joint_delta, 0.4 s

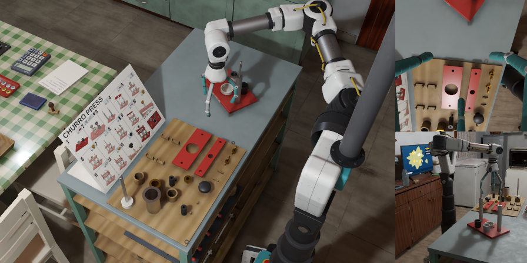R joints 105 58 -110 99 -83 82 62, 502 -270 179, 0 0 -100, -92 40 0, 120, tips 0 -66 200, 57 33 200, -58 33 200. Torso joints 462. Base. Camera -22 767 1461, 31 -54 -78, -87 -50 0

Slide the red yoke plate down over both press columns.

R430369493480472427433501t500500500i500500500m500500500 T501 B500500500
